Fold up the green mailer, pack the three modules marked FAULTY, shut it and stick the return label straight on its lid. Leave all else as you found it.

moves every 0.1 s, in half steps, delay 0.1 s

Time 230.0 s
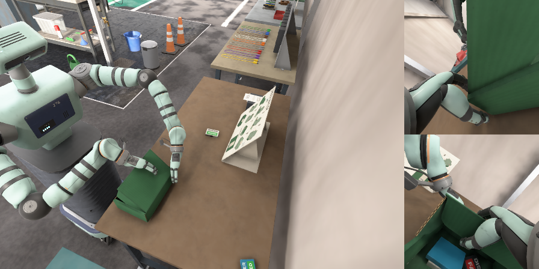C546 R454691382539592511586469459035t513525605i518571606m504574605e369672330 L481709386501598479496521598060t513497605i518425605m504424605e446628465

R484512507495500493500t501504497i499480496m500485498
R484512509498500498500t500491501i499488498m500491499
R484512509500500502500t499487503i500492499m500493500
R482510509t500489502i500493499m500494499e498502500
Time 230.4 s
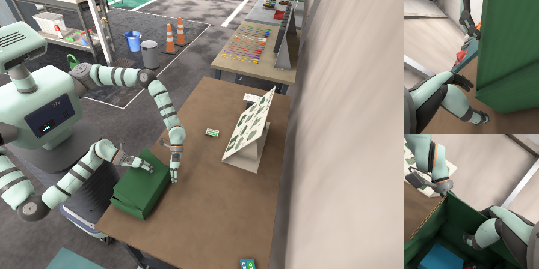C546 R452692383548587506581458460023t513529602i518563606m504566605e366676330 L481709386501598479496521598060t513497605i518425605m504424605e446628465

R482508509504500509500t500493501i500493499
R480508506511500525500t501496500i499494499m500493499
R479508504520498543500m500492499
R481510504524498552500m499489499
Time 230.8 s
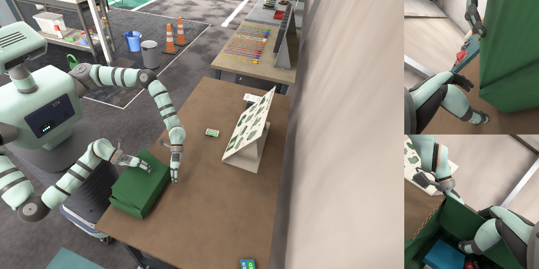C546 R448693384544590508584463459044t512514604i519569606m504572606e366676330 L481709386501598479496521598060t513497605i518425605m504424605e446628465

R485516503525500556500t501506500i498485499m498482498e523478509
R491522502525500556500t501508500m498480499
R496530501524498554500
R500540500524498552500t501511500
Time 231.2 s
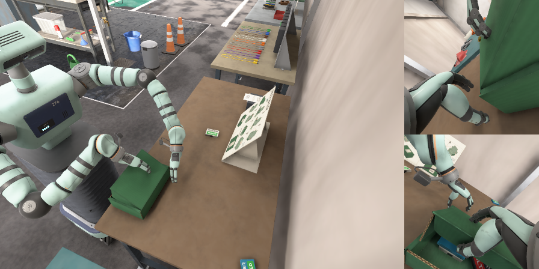C546 R444692385515596522590496456060t512508604i519577605m506585605e370672331 L481708387501598479496521598060t513497605i518425605m504424605e446628465

R500552500523500549500
R502556500520500543500
R509502498500500500500t502520499i497475499m496470502 L507504497
R507502497500500500500
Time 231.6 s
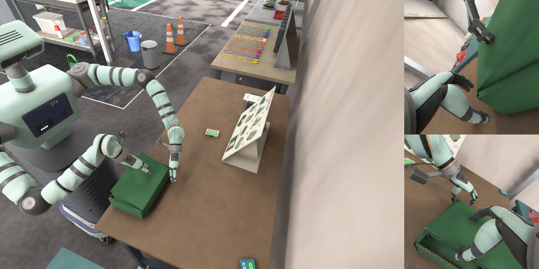C546 R444693385501595530589513457074t510499604i520580605m508591602e372670333 L480708387501598479496521598060t513497605i518425605m504424605e446629465

Rt502522499i499485498m498478499
Rt502523499i499491499m498482499
Rt502524498i499489498
Rt502526498m498481499 L500498500
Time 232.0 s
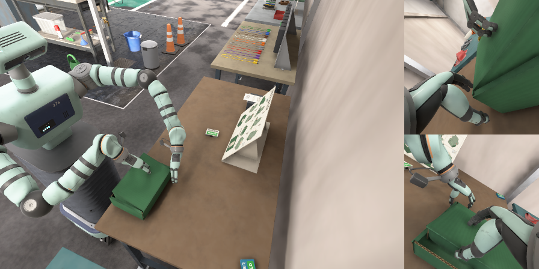C546 R445691385507596527590506456056t511502604i518564605m505577605e371670332 L481709387501598479496521598060t513497605i518425605m504424605e446628465

R500512500
R500510500t503528497i499487498m498480499
R498510500t503530497
R498508502
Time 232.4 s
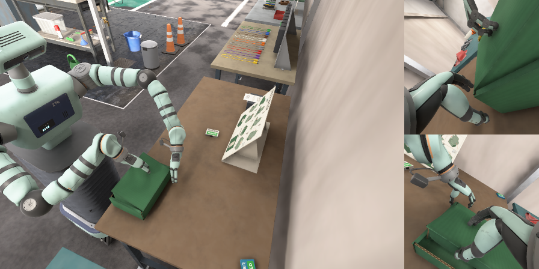C546 R445691385506596528590507456057t511501604i518564605m505577605e372670332 L481709387501598479496521598060t513497605i518425605m504424605e446629465

R498508502t503531496i499485497m498479498
R498506500t503532496i499484497m499478498
R498506500t503533496
R498506500t503534495i499483496
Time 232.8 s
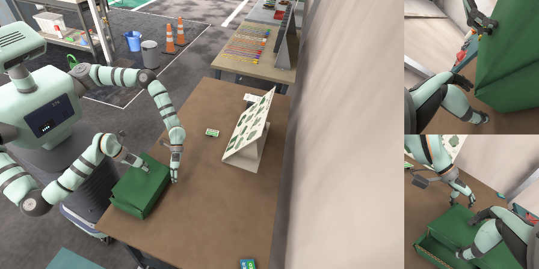C546 R445690385505596528590508456055t511503604i518563605m505577605e372669332 L481709387501598479496521598060t513497605i518425605m504424605e446629465

R498506500
Rt504535494i499483496m499478497
hold
Rt504536493i499482496m499478497
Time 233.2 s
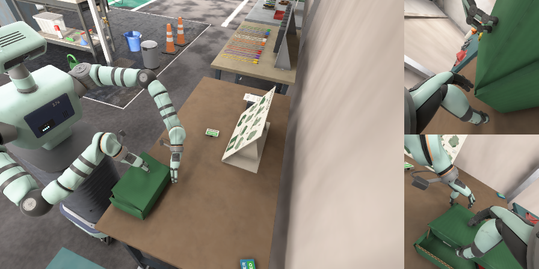C546 R445689385505596528590508456051t511505604i518562605m505576606e372669332 L481709387501598479496521598060t513497605i518425605m504424605e446629465

hold
Rt504537492i499481495m499477496
hold
Rt504538491i499480494
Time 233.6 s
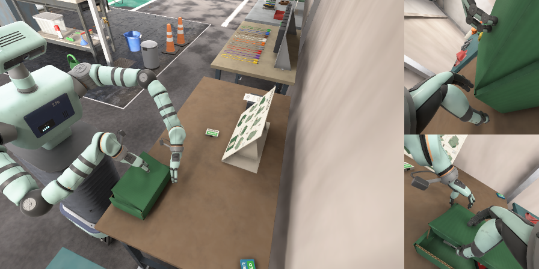C546 R445689385505596528590508456049t511506604i518562605m505575606e372668332 L481709387501598479496521598060t513497605i518425605m504424605e446629465

Rt504539490i499479493m499477496
hold
Rt504535492i499482495m498478496
Rt503532494i498485496m498480497
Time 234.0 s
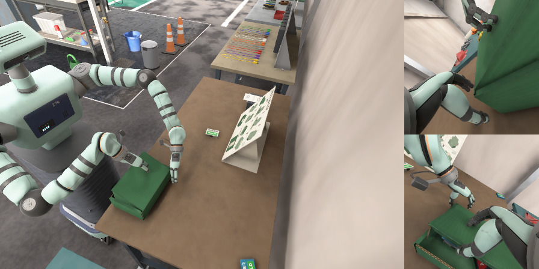C546 R445689385505596528590508456047t511508604i519560605m505574606e372668331 L481709387501598479496521598060t513497605i518425605m504424605e446629465

R498516502t503528495i498487497m498481497
R496520501503500507500t503526496i499488498
R493526503500500500500t503525497i499489498m499482498
R491530502497500495500i499490498
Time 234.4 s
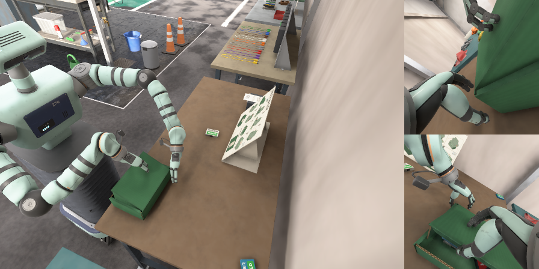C546 R444690385508596527590505456047t511507604i518560605m505574605e372669331 L481709387501598479496521598060t513497605i518425605m504424605e446629465

R491532502497500495500
R491530502497500495500t504530495i499487497m499481498
R493528503499500496500t504535493i499484496m499480497
R496522501t505538491i499483495m499479496
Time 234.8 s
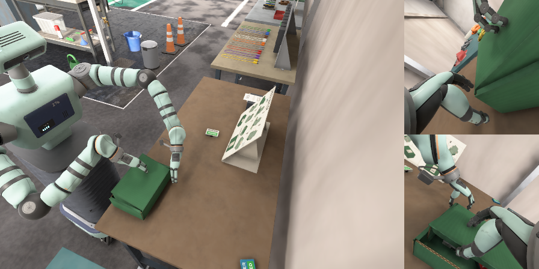C546 R443693386519596522590492456048t511506604i518560605m505574606e368674331 L481709387501598479496521598060t513497605i518425605m504424605e446629465

hold
Rt504536492
R500516500504500511500t504534493i499484496m499480497
Rt504531494i499486496m499481497
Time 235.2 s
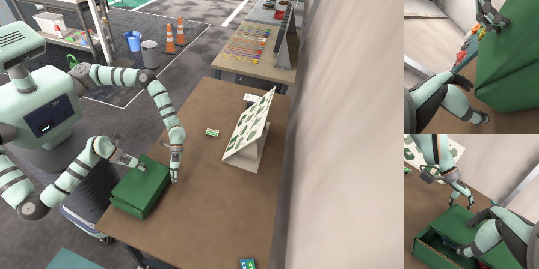C546 R443694386522595521589489456046t511508604i519560605m505573605e367675331 L481709387501598479496521598060t513497605i518425605m504424605e446629465

Rt504529495i499487497m499484498
Rt503521498i499494499m499487499
Rt502504501i499509501m499498500
Rt502493500i500519500m499506500
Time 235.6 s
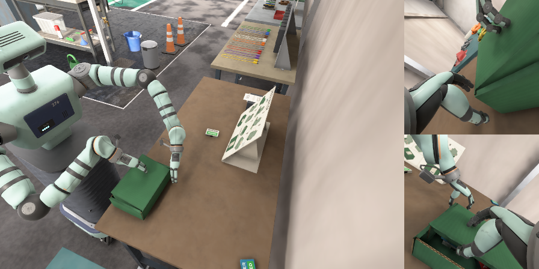C546 R443694386522595521589489456048t511507604i519560605m505574605e367675331 L481709387501598479496521598060t513497605i518425605m504424605e446629465

Rt502492500i499521500m498507500
Rt502493499m498506500
Rt501495500i499505500m498505501
Rt501498500i499500500m498504501
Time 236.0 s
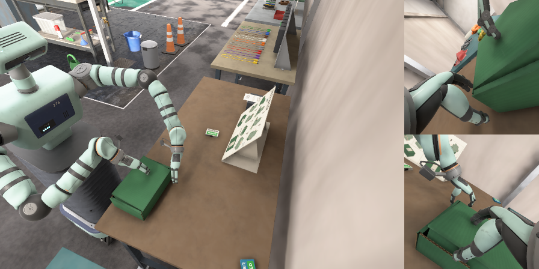C546 R443696386518596522590493456070t513498604i518581605m504580605e367675331 L481709386501598479496521598060t513497605i518425605m504424605e446629465

Rt500501500i500499500
R496502501
R494502501
R494502501m499500500
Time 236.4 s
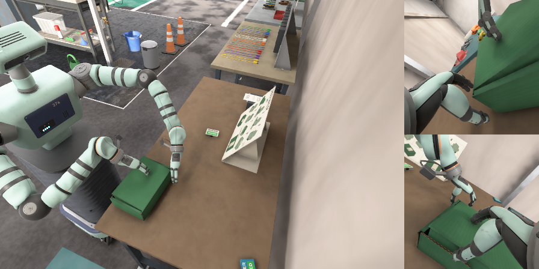C546 R443696386518596522590494456071t513498604i518580605m503583605e367675331 L481709387501598479496521598060t513497605i518425605m504424605e446628465

R493502503m499499500
R491504502m499498500
R491504502m500497500
R493504503m500495500
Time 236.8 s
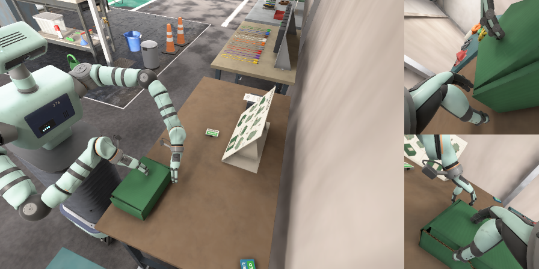C546 R442697387518596523590494456072t513498604i518580605m503585605e367676331 L481709386501598479496521598060t513497605i518425605m504424605e446628465

R494504501m500494500
R496504501m500493500
Rm499492501
Rm499492501
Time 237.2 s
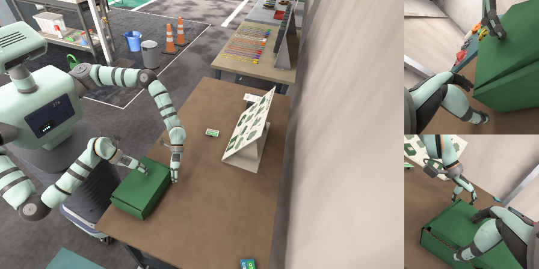C546 R441697387518596522590494456071t513498604i518580605m504584604e366676331 L481709386501598479496521598060t513497605i518425605m504424605e446628465

Rm499492501
Rm499492501
R496502501503500505500
R498502500505500513500
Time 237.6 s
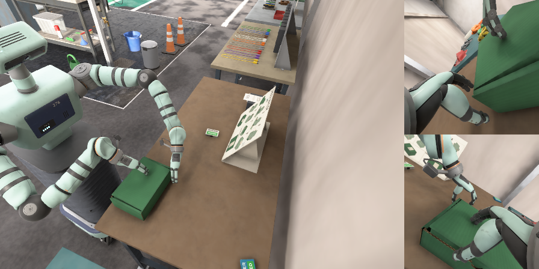C546 R441697387517596523590494456070t513498604i518580605m503581605e366676331 L481709386501598479496521598060t513497605i518425605m504424605e446628465

R500502500508500520500m500494500
R500502500510500520500
R500502500510500520500m500497500
R500504500509500518500
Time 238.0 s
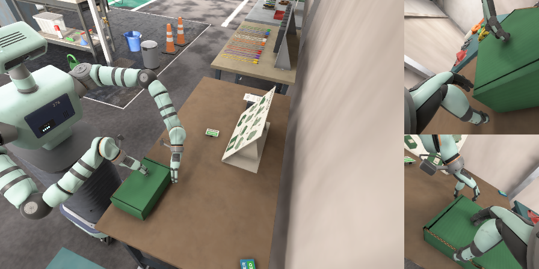C546 R441698387505596528589509456067t513498604i518580605m503576605e368675332 L481709386501598479496521598060t513497605i518425605m504424605e446628465

R498502500506500511500m500500501
R498504502503500507500
Rm500501501
hold
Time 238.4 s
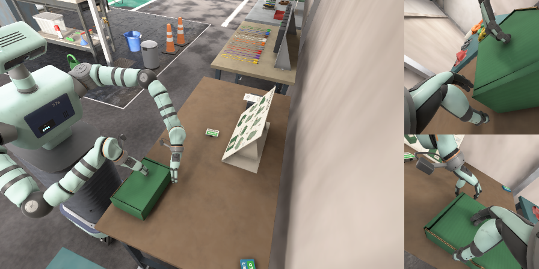C546 R441698387498595531589516456067t513498604i518580605m504576605e370673332 L481709386501598479496521598060t513497605i518425605m504424605e446628465

Rm500502501
R496492499t500506500i500495500m500495501 L505486505t500496500i500504500m500505500
R495460497 L519458518t500491500i500510500m500510500
R486434487500496500500t500506500i500495500m500495500 L527430530498498500500t500489500i500511500m500512500
R464432466495488495500t500506500i500495500m500495499 L521412537496492499500t500489500i500511500m499511500
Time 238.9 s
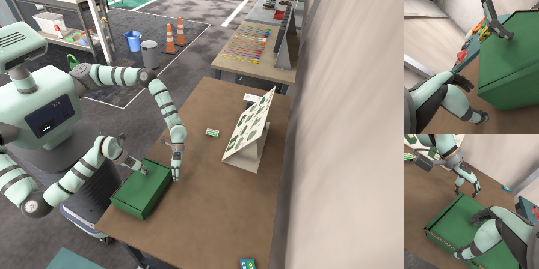C546 R441694386498595531588517456060t513502604i518576605m504573606e371671332 L484705388501598479496521598053t513494605i518429605m504429605e446626466

R445446448490480490500t500506500i500495500m500495499 L515414548493484496500t500491500i500505500m499505500
R437460436488476489500t500506500i500495500m500495500 L513430566489476496500t500497500i500504500m500504500
R434472432487476491500t500505500i500495500m500495500 L516454583486472497500i500501500m501500500
R434476432486476489500t500505500i500495500m500495500e424502442 L522478594486470497500t500496499i500505499m500503500
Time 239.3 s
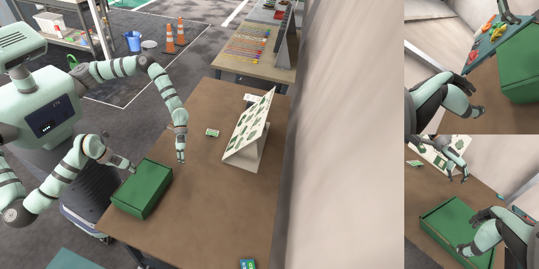C546 R431683376500597525594508468048t513509604i518571605m504568605e363666320 L488688399506596474485527595032t513483605i517438605m503438605e444614480

R434476432486476489500t500504500i500495500m500495500e418504449 L523492600487470495500t500499500i500501500m500501500
R434476432485476491500t500504500i500495500m500495500e412498452 L520494602487470495500t500497500i500502500
R432476431485476491500t500504500i500495500m500495500e405494454 L519494600484472497500t499500500i500498500
R431476429488476489500t500504500i500495500m500495500e398494461 L519494600485472495500t499500500i500499500
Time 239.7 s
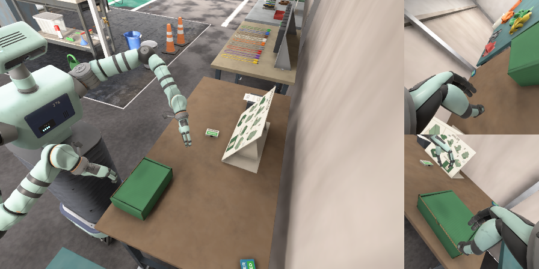C546 R417678361505599515599498485037t513514604i518565605m504562605e345666308 L494685420516593466464537586028t513482605i517441605m504440605e439617504

R433478429488476489500t500504500i500495500m500495500e394494469 L519494600487470495500t500501500
R434478432486478489500t500504500i500495500m500495500e392492478 L519494600486470497500
R438480434487480491500t500504500i500495500m500495500e398492488 L519494600485470495500
R447482447489482494500t500504500i500495500m500495500 L519494598485472495500
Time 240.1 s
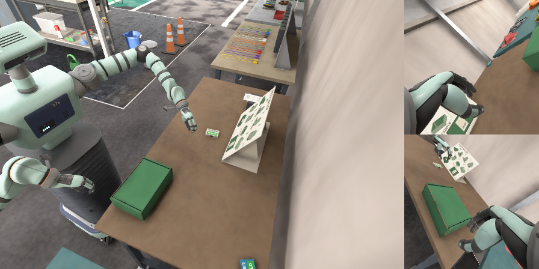C546 R403673345511599507599488503026t513518604i518559605m504556605e322664301 L499684443527588461448547571029t512482605i517440605m504440605e429626523

R463486462491486494500t499504500i500495500m500495500 L521496600485470495500
R482492480t499504500i500495500m500495500 L523494598485470495500
Rt500504500i500495500m500495500 L523496600485470495500
Rt500504500i500495500m500495500 L523496600485470495500
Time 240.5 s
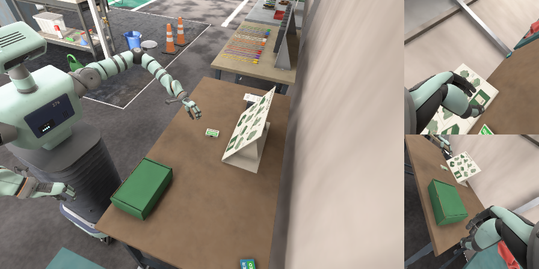C546 R395670337515599503598485514016t513523604i518553605m504550605e308663300 L504683465539583459436556552029t513482605i517440605m504440605e417636536

Rt500505500i500494500m500495500 L521496600485468495500
R498498500t500505500i500494500m500495500 L520494602485468495500
Rt500505500i500494500 L518496602485468495500
Rt500505500 L519496600485470495500
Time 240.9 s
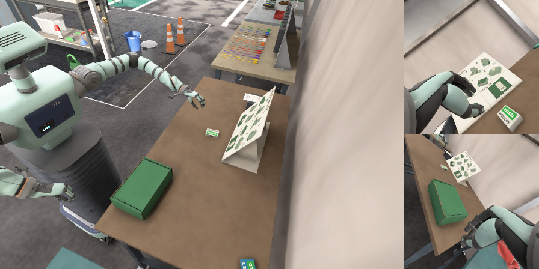C546 R395671337515599502598485514005t513528604i518546606m504544605e308663300 L509682487551577460428563530029t513482605i517440605m504440605e407645543

Rt500505500i500497499 L520496592489474496500
Rt500505500 L517498577495486497500
Rt500505500 L511498555
Rt501507498i500495499m500498499 L505496525
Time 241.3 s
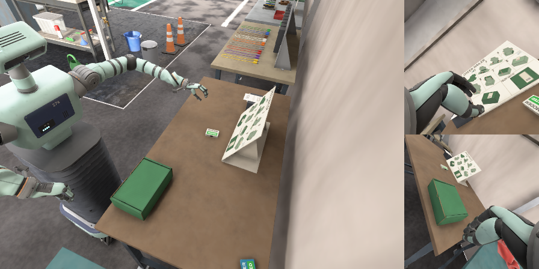C546 R395671337515599502598485514000t513533605i518542605m504542605e308663300 L514681507559572464426566513029t513482605i517440605m504440605e403649545

Rt502514494i499489496m500495497 L499496506
Rt500505498i499495498m500498499
Rt500502499i499497499
hold
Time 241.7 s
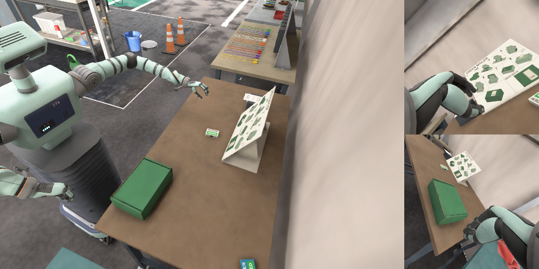C546 R395671337515599502598485514000t512535604i518542605m504540605e308663300 L515681510559572464427567513029t513482605i517440605m504440605e403647545

hold
R496498499
Ri500497499 L496496497
hold
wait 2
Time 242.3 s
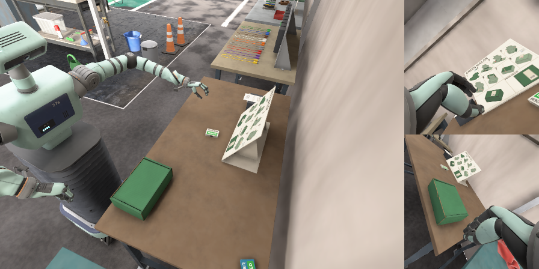C546 R395671337515599502598485514000t512534604i518542605m504541605e308663300 L515681510559572464427567513029t513482605i517440605m504440605e403647545

B500504498
B500513496
R500496502 B501524492
B501534489
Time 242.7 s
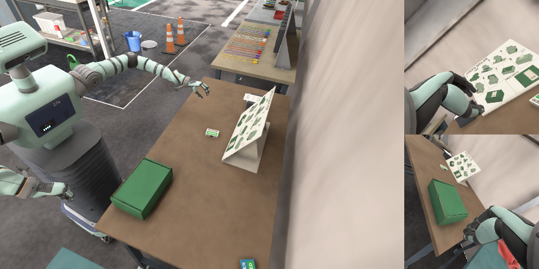C546 R395671338515599503598485513000t512534604i518542605m504541605e308663303 L516680510559572464427567514029t513482605i517440605m504440605e405647546

B501543486
B502551483
B503558481
L500498502 B503562480
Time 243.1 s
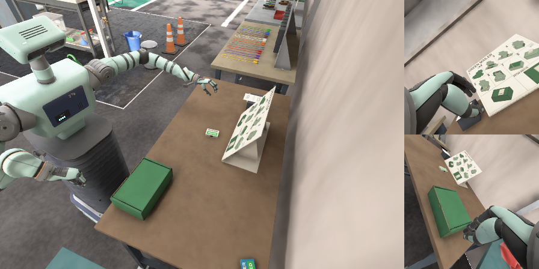C546 R401671354515599502599485508000t512534604i518542605m504541605e312663319 L531681520557572461428567517029t513482605i517440605m504440605e419647559

B503565479
B503566478
B503565479
B503562480
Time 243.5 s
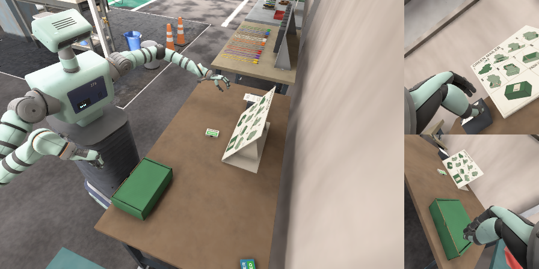C546 R411671374515599501599485502000t512534604i518542605m504541605e319663345 L551681532554572457429567521029t513482605i517440605m504440605e442647577

B503558481
B502552483
B501544485
B501535488
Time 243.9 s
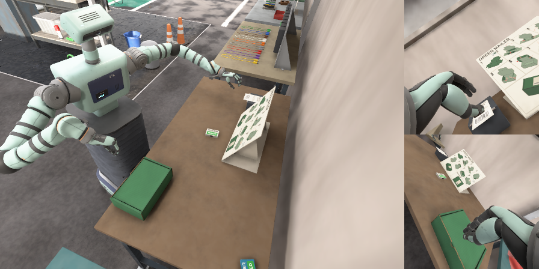C546 R421670391515599500599485496000t512534604i518542605m504541605e327663368 L569682540552572454430567525029t513482605i517440605m504440605e463647592

B501526492
B501515495
Ri500498499
hold
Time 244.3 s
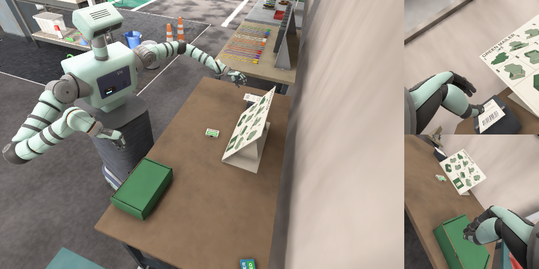C546 R425670397515599499599485494000t512534604i518542605m504541605e331663378 L576682543551572453430567527029t513482605i517440605m504440605e473647599

hold
hold
hold
hold
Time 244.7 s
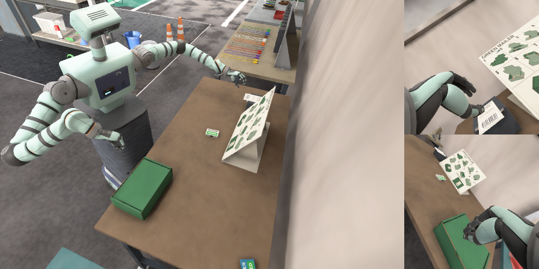C546 R424671396515599499599485494000t512534604i518542605m504541605e331663378 L575681542551572453431567527029t513482605i517440605m504440605e473647599

hold
hold
L500526500
L504558503
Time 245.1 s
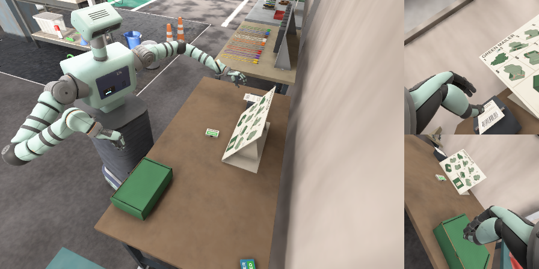C546 R424671397515599499599485494000t512534604i518542605m504541605e331663378 L576682543551572453431567527029t513482605i517440605m504440605e473647599

L510574502
L518574500
Ri499497499 L530550492
L540522486
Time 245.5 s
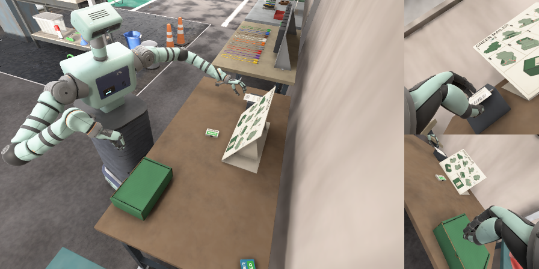C546 R424671397515599499599485494000t512534604i518542605m504541605e331663378 L580698543551572453431567527029t513482605i517440605m504440605e476657594

L536504485
L527496489
L513494495
hold
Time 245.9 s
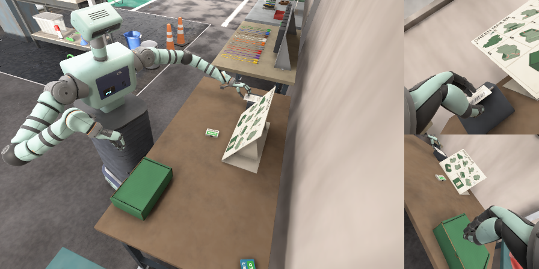C546 R424671396515599499599485494000t512534604i518542605m504541605e331663378 L587700540551572453431567527029t513482605i517440605m504440605e484659585

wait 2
Ri500497499
Lt500495500i500505500m500505500
hold
Lt500495500i500505500m500505500
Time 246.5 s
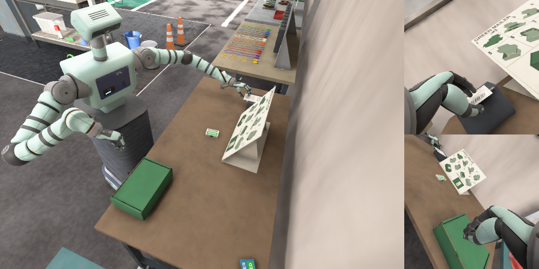C546 R424671396515599499599485494000t512534604i518542605m504541605e331663378 L588700540551572453431567527025t513480605i517442605m504442605e484659584

Lt500495500i500505500m500505500
Lt500496500i500505500m500505500
Lt500495500i500505500m500505500
Lt500495500i500505500m500505500
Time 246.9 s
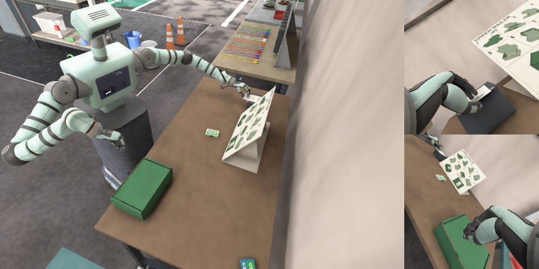C546 R424671397515599499599485494000t512534604i518542605m504541605e331663378 L588700540551572453431567527013t513474605i517448605m504449605e484659584

Lt500495500i500505500m500505500
Lt500495500i500506500m500505500
Lt500500499i500506500m500500499
Lt500498499i500502499m500502499
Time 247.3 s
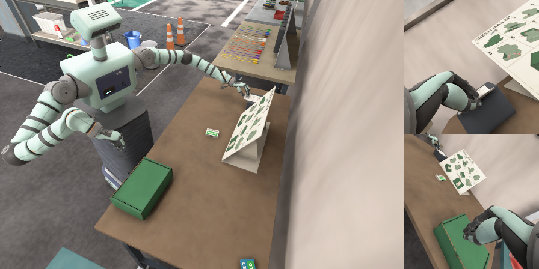C546 R424671397515599499599485494000t512534604i518542605m504541605e331663378 L587700540551572453431567527005t513470605i518454606m504451606e484658584

Lt500495498i500502498m500503498
L498494500i500501499
L498488502m500503499
L498476500
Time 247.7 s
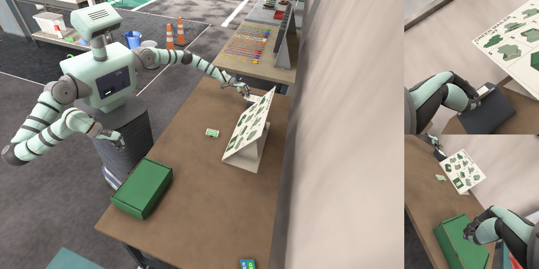C546 R424671396515599499599485494000t512534604i518542605m504541605e331663378 L588699540551572453431567527002t513468604i518455605m503452605e484658584

L500464500t500499500i500502499
L502444498
L505424497i500502499
L505406495t500498500
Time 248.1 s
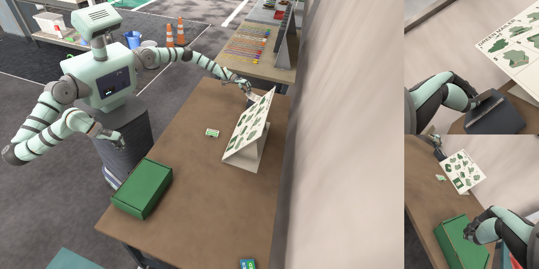C546 R424671397515599499599485494000t512534604i518542605m504541605e331663378 L589691539551572453430567527000t513467604i518456605m504454605e484653586

L507398495
L504420499
L500460500m500501500
L498488502498500500500
